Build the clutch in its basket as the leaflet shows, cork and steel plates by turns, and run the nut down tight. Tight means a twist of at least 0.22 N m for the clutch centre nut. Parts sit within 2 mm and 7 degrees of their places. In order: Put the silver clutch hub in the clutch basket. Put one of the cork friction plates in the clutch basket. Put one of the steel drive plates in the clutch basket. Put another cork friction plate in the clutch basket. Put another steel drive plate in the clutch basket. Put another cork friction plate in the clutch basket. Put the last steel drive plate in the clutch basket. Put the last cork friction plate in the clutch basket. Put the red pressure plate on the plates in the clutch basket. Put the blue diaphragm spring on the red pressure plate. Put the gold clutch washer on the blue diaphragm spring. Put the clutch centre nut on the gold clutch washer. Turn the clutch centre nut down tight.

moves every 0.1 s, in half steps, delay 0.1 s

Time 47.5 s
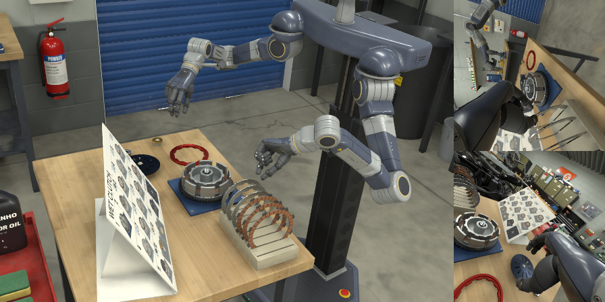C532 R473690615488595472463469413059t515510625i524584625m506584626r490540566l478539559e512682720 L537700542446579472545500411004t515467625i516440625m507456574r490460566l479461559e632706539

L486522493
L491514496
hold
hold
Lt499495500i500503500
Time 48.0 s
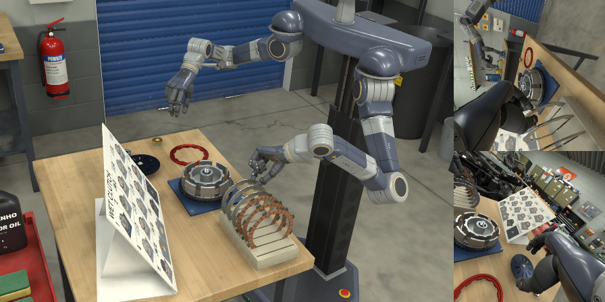C532 R473690615488595472462469413059t515510625i524584625m506584626r490540566l478539559e512682720 L534705541446579472545500411004t515467625i516440625m507456574r490460566l479461559e631707541

Li500504500
L502498501t500495500i501504500
Lt500495500i500505500
Lt500495500i500504500
Li500505500
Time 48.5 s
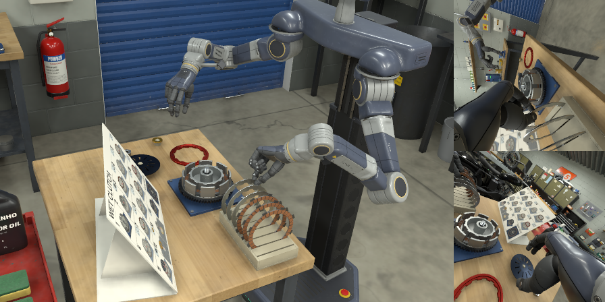C532 R473690615488595472463469413059t515510625i524584625m506584626r490540566l478539559e512682720 L534705541446579472545500411000t515460625i516445626m507456574r490460566l479461559e631707541

Lt501495498i501504498
Lt501487495i502512495m500500498r500499498l500500499
Lt503480491i504519491m500500497r500500497l501500497
Lt502479491i504520491m500500497
Li504521490m500500497r500500497
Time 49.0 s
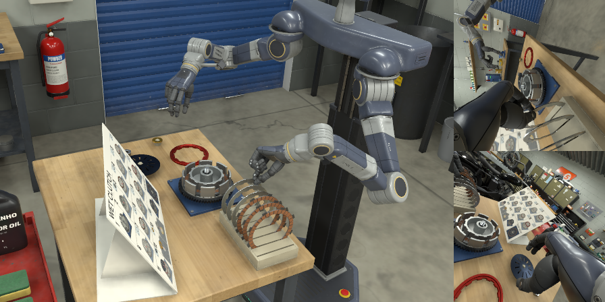C532 R473690615488595472462469413059t515510625i524584625m506584626r490540566l478539559e512682720 L534705541446579472545500411000t515458624i516446625m507456571r490460563l479461557e631707541

Lm500500497r500500497l500500498
Lm500500497l500500498
Lm500500497r500500497l500499498
hold
Lm500500497r500499497l500499498
L502490501
L502478501m500500497l500499498
L502462501m500499498r499499499l500499498
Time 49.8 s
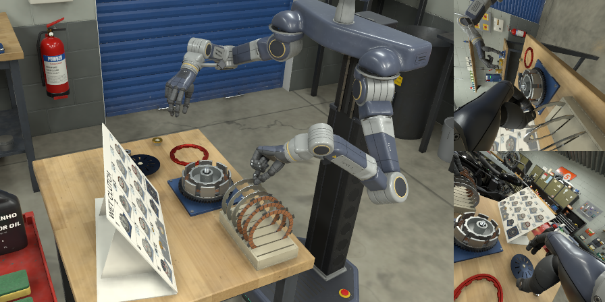C532 R473690615488595472462469413059t515510625i524584625m506584626r490540566l478539559e512682720 L534704541446579472545500411000t515458624i517447625m507456565r490459558l479459553e631707541

L500452502496502501500
L499452511484508502500
L497458521472514505500r500499499
L495466530460518506500
L492474535454522508500e484466469
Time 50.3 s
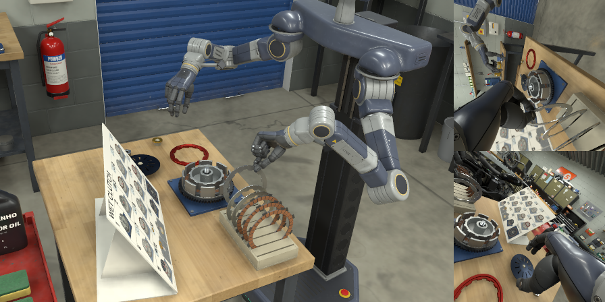C532 R473690615488595472462469413059t515510625i524584625m506584626r490540566l478539559e512682720 L533693543443575467540491409000t515458624i517447625m507455563r490458557l478458551e627700533

L491480537453524508500
L489486538453524508500
L487494536453524508500t504480491i503520491r500499500
L483500537453524508500
L481508540453524508500
